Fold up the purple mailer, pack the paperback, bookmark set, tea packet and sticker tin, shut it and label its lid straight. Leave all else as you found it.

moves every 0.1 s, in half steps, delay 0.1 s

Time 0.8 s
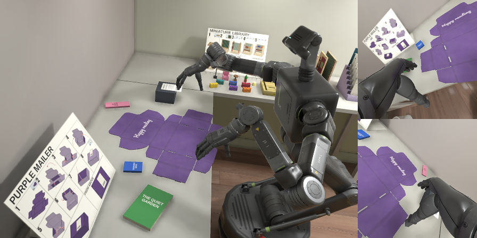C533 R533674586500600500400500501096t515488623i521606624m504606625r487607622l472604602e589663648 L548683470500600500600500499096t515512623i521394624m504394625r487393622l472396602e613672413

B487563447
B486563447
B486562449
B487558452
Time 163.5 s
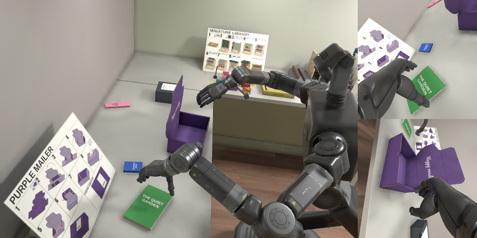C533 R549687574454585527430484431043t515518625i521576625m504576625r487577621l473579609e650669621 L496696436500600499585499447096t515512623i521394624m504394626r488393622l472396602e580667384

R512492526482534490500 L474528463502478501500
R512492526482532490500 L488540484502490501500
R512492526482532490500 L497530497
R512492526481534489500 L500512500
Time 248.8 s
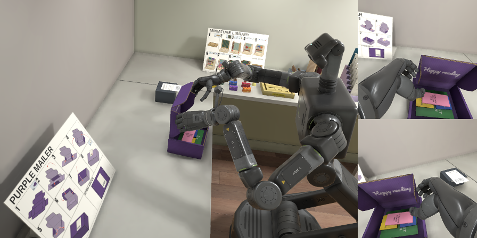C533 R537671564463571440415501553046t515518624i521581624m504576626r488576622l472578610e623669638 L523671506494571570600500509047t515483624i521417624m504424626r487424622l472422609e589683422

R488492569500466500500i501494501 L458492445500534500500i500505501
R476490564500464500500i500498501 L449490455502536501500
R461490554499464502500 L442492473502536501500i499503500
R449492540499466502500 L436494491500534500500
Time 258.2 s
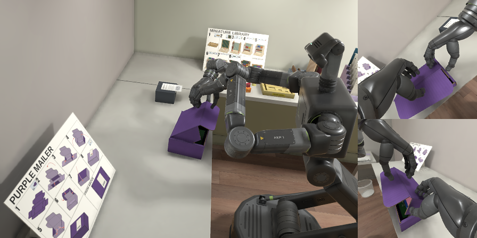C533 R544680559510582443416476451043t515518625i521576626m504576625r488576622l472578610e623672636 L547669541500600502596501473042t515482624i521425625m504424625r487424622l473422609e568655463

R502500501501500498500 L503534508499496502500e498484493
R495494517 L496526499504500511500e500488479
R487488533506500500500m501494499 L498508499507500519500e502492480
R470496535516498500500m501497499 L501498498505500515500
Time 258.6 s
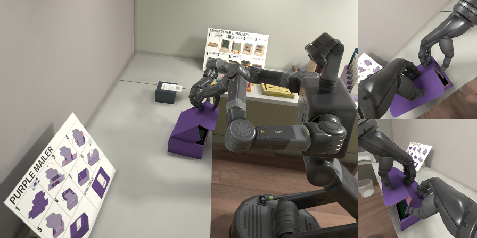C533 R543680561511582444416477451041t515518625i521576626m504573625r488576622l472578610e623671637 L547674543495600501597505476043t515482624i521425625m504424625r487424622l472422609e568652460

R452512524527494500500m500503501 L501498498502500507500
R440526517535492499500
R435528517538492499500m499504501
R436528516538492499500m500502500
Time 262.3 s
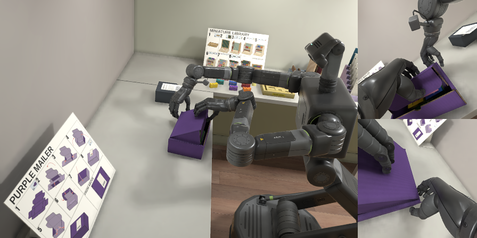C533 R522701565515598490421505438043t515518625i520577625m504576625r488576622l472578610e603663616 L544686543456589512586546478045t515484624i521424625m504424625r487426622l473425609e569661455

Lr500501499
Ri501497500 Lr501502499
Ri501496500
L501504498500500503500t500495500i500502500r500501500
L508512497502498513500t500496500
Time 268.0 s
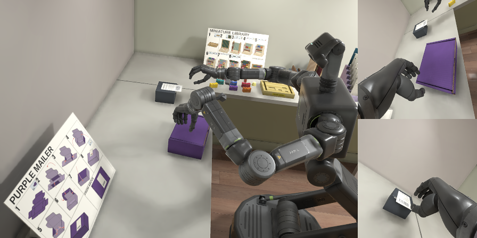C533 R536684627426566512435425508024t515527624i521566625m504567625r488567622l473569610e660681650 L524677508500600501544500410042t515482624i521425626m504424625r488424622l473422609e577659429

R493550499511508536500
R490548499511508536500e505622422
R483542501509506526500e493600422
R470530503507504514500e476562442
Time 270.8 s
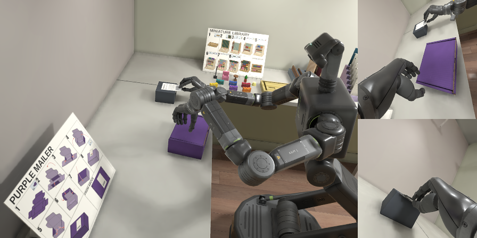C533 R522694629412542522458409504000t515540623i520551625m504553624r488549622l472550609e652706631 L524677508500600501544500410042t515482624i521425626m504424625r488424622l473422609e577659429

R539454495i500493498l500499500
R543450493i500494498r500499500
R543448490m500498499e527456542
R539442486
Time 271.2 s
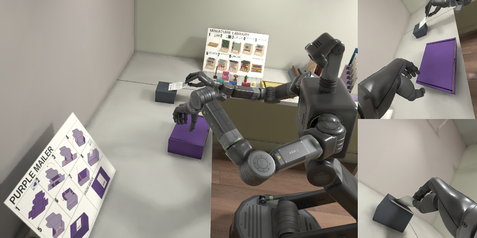C533 R531685628412542522458409504000t515540624i521550625m504553625r488547621l472549609e658699639 L524677508500600501544500410042t515482624i521425626m504424625r488424622l473422609e577659429

R527430473500500503500
R515418455500500506500
R507422434501496508500
R506434420502490510500e466498494
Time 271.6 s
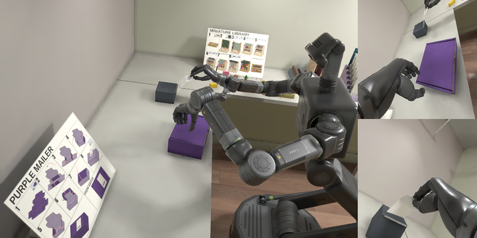C533 R534670619410539521461408504000t515540624i521550625m504553625r488547621l472549609e656694643 L524677508500600500544500410042t515482624i521425626m504424625r488424622l473422609e577659429

R507466407501480508500e475506489
R510492400499470507500e486516485
R512510396499466507500e492526479
R511516393499466507500m500497499r500499500
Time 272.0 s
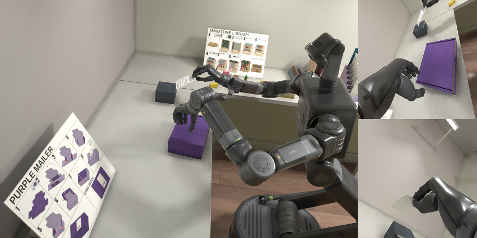C533 R536667599406534505466406497000t515540624i521550625m504553625r488547621l472549609e652696640 L524677508500600500544500410042t515482624i521425626m504424625r488424622l473422609e577659429

R511516390500478506500
R511516387500492506500
R511512384500510506500e451560417
R511510384499524504500e442566390
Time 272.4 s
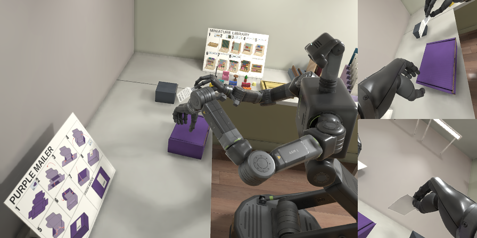C533 R538670576405530498470405495000t515539624i521550625m504552625r488546621l472549609e646707628 L524677508500600500544500410042t515482624i521425626m504424625r488424622l473422609e577659429

R512508380499532504500e439566367
R511510382500534503500e446558352
R511508384502534504500e456544347
R511508387502532504500e463528351
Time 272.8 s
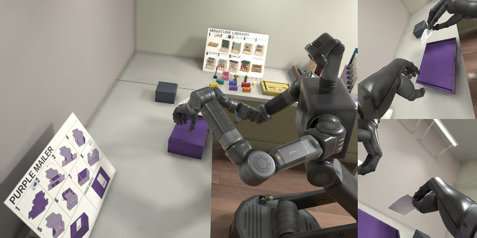C533 R540672553406528520472404502000t515539624i521550625m504552625r488546621l472549609e635719599 L524677508500600501544500410042t515482624i521425626m504424625r488424622l473422609e577659429

R511506403499528504500i500496499m500497498e472512371
R508502427499520504500
R506500460499512502500
R503500487500504500500i499494498
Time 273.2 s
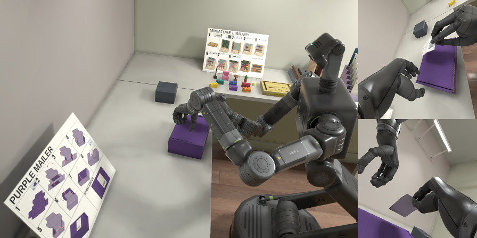C533 R541673537410526535475403506000t515539624i521550626m504552624r488546621l472549609e631720578 L524677508500600501544501410042t515482624i521425626m504424625r488424622l473422609e577659429

hold
hold
hold
hold
R507520501
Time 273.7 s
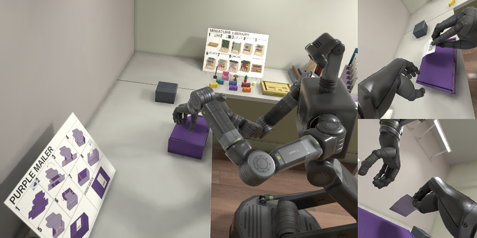C533 R541673537410526535475403506000t515539624i521550626m504552624r488546621l472549609e631720578 L524677508500600501544500410042t515482624i521425626m504424625r488424622l473422609e577659429

R511542499500498500500
R514558499500496500500
R514556499500496500500
R511546499
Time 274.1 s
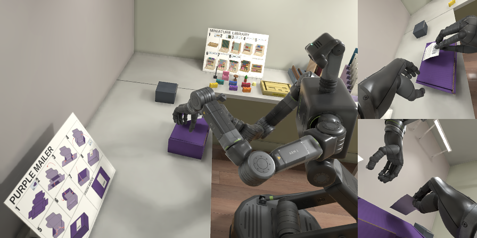C533 R543682537409526533475403506000t515539624i521550626m504552624r488546621l472549609e636723581 L524677508500600501544500410042t515482624i521425626m504424625r488424622l473422609e577659429

R508534499
R508528499
R507524501
R504514501
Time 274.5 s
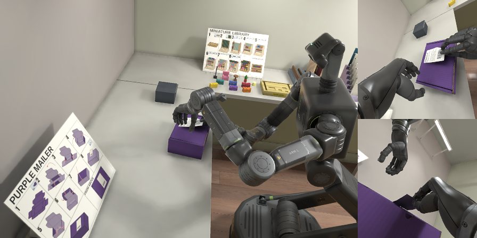C533 R545690536409526533475403506000t515539624i521550626m504552624r488546621l472549609e639724582 L524677508500600501544501410042t515482624i521425626m504424625r488424622l473422609e577659429

hold
hold
hold
R504498501500498500500 L510506525496510499500
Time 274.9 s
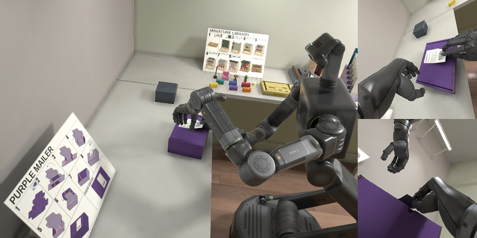C533 R545691536409526533475403506000t515539624i521550626m504552624r488546621l472549609e639724582 L524677508500600501544500410042t515482624i521425626m504424625r488424622l473422609e577659429

R506498502500496500500 L519516551493522499500
L525524575490532499500
L525526581489534498500e475498568
R500498500498500496500e494498500 L525530581490534496500e476498572
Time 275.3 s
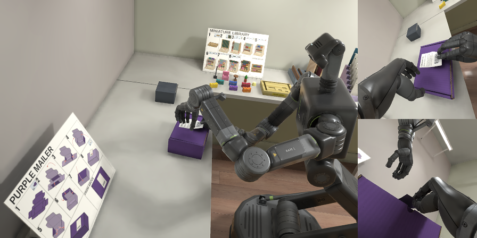C533 R545692536409526531474404505000t515539624i521550626m504552624r488546621l472549609e640724583 L528681518501600495529495404042t515482624i521425626m504424625r488424622l473422609e572660440

R500498500496500489500 L523532574491532498500e480502568
R500498500496500486500 L521540558496520499500
R499498502496500486500t500507498i500496499 L515542540497508500500
R499498502496500486500 L510532519
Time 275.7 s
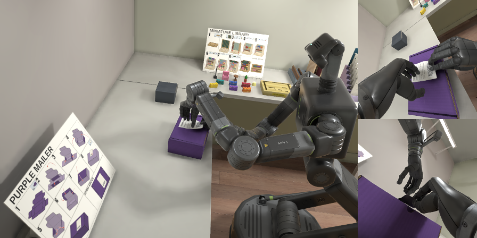C533 R545692536411533531467406507000t515539624i521550626m504552624r488546621l472549609e639725581 L531688531501599490511490401042t515482624i521425626m504424625r488424622l473422609e570662451

R497500500496500486500 L505518507
L501510498
L500510497
L501508498
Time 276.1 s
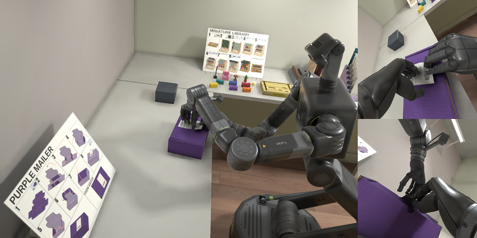C533 R544692536414540530460409509000t515539624i521550625m504551624r487547622l472549609e639725580 L532693533501599489511489401042t515482624i521425626m504424625r488424622l473422609e570664451

L503510500
Rm501499499r501497498 Li500499500
hold
hold
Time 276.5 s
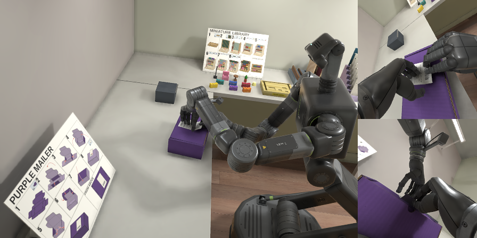C533 R544693536414541530460409509000t515538624i521549625m504550623r487549622l472549609e639725580 L532694533501600490511490401042t515482624i521425625m504424625r488424622l473422609e570664450

Rt500505498i500499499m499500500r500498499
Rt499500500i500501500r500500501 Li500498500
Rt500499500m500501500r500501500l500501500
Rt500499500i500503501m500502500r500502500l500502500
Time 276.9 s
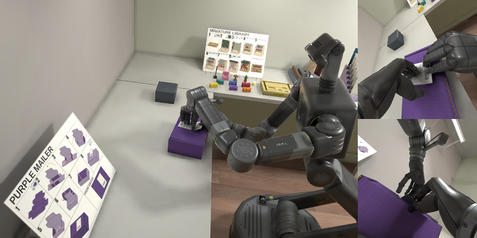C533 R544693536414540530460409509000t515536625i521548625m504550623r487549623l473549609e639725580 L532694533501600490511490401042t515482624i521425625m504424625r488424622l473422609e570664450

Rt500499500i500506502m500503501r500503500l500503500
Rt500498499i500506501m500504500r500504500l500504500 Li499498500
Rt499492499i500513500m500509501r500512500l499513501 Lm500500501
Rt499492499i500511499m500508501l499510500
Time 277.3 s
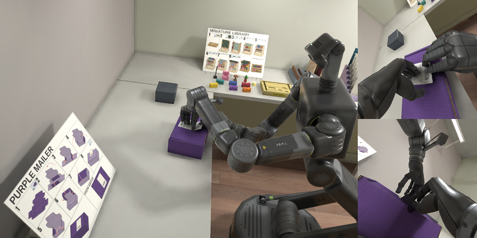C533 R544692536414540530460409509005t516533624i521553626m504554623r487553622l473553609e639725580 L532694533501600490511490401042t515482624i521425625m504424625r488424622l473422609e570664450

Rt499492500m500507502r501507499 Li500498501
Rr500504499l501505500 Lm500500501
R504500501t498493500
R504496501t498493500
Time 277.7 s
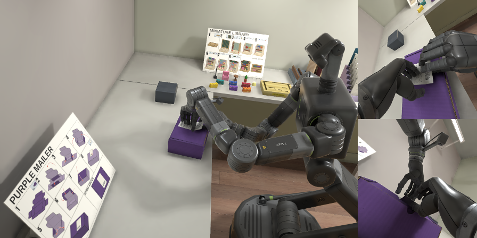C533 R544692536414540530461409509018t516530624i521563625m504563625r488563621l472564609e639725580 L532694533501600490511490401042t515482624i520424626m504424626r488424622l473422609e570664450

R504494501t498493501l500501500
R504492501t498494501 Li501498500
R504492501
R503490503t498497500
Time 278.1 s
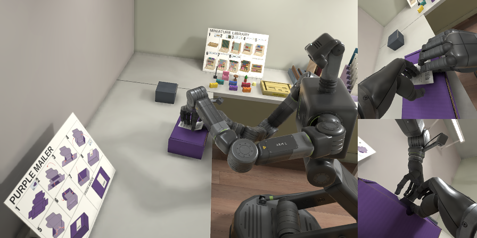C533 R544691536414540530460409509023t516525624i521563625m504563625r487564621l473565609e639725579 L532694533501600490511490401042t515482624i521424626m504424626r488424622l473422609e570664450

R500492503t497499500
R495492503t497501500 Li500499500
R500496503t497503500
R514498499t498503500
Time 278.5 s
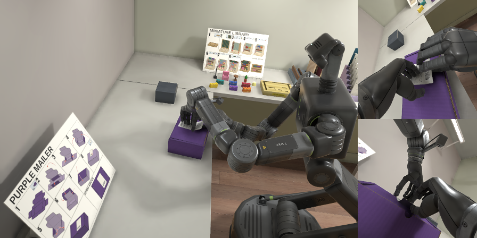C533 R543689536414540530461409509024t515524624i521563625m504563625r487564621l473565609e638724579 L532694533501600490511490401043t515482624i521423626m504424626r488424622l473422609e570664450

R531498495t498503500 Lm500499500
R542492492t498504499 Li500500499m500499500
R548492491t500504499 Li499500500
R542492494t502504500e519506503 Li500501500
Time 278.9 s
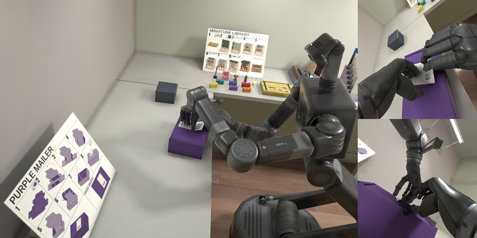C533 R549689535414540530461409509021t513527624i521563625m504563625r487564621l473565609e642726578 L532694533501600490511490401043t515482624i521423625m504425625r488424622l473422609e570664450

R542484507e516504512
R544470525e517504520
R542462540
R538458544
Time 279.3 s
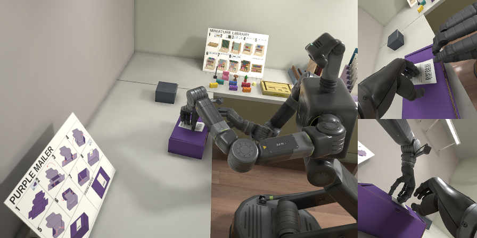C533 R558685538414540530460409509018t515530625i521563625m504563625r487564621l473565609e646727582 L532694533501600490511490401043t515482624i521424625m504425625r488424622l473422609e570664450

R528466535 Li500501500
R515482519
hold
Lm500498500
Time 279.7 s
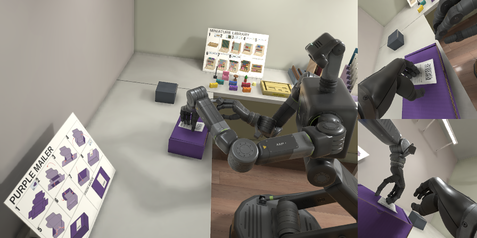C533 R562680544414540530460409509017t515531625i521563625m504563625r487564621l473566609e647727584 L532694533501600490511490401042t515482624i521424625m504425625r488424622l473422609e570664450

Li500501501
R502496501t500497500i500502500m500503500r500503500l500503500 L500500500
R507494514t500492500i500508500m500509500r500508500l500509500 L496488502498496499500
R512490526t500488500i500512500m500512500r501510500l500511500 L489478504500492500500i500501500m500501500
R515488534r500509500l500509500 L474480512500484500500
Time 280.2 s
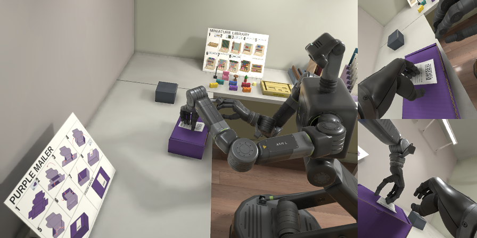C533 R563679545414540530460409509028t515526625i521568625m504569625r487569621l473571609e648727586 L531693533502599490512490401043t515482624i521425626m504423625r488424622l473422609e570663451

R515488537m500505500e508496533 L464494517499476502500i500500499
R515488537 L473512513499482502500
R514490533r500501500 L489520506i500499500
R510492519 L500516500
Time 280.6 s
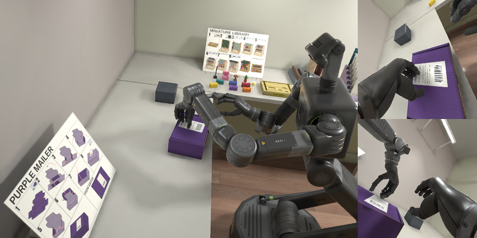C533 R566677553414540530460409509042t515518625i521576625m504576625r487576622l473578609e650727592 L525693535503599490524489404042t515482624i521425625m504424625r488424622l473422609e569663454

L504504498500500500500
R502498501 L505490497
L512480495i500499500
L533478492
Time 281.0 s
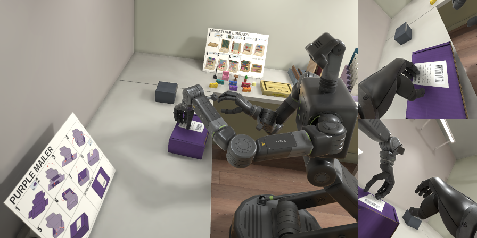C533 R566677554414540530460409509043t515518625i521576625m504576625r487576622l473578609e650727593 L526693535503599490524490404042t515482624i521424626m504424625r488424622l473422609e569662454

L554488487
L568496483
L568500483e511506457
L560504486
